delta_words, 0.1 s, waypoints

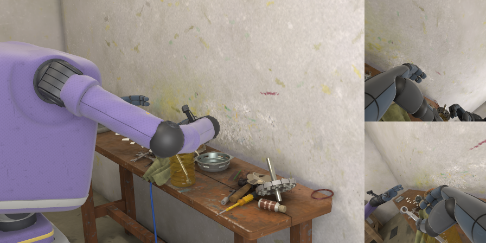R -48 556 1903, -79 40 47, 49 -4 87, 21, tips 17 23 105, 26 59 106, 7 59 106. L -204 521 2139, 59 -1 -81, -81 2 -59, 83, tips 17 11 104, 26 -92 107, 7 -92 107. Camera 1369, -1 27 96, 100 6 0

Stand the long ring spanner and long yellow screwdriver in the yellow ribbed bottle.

R right 26 up 15 near 17 tipnear 1 ccw 5 tipright 5 open 3t500498500i500500500m500501500 L down 1 tipaway 0
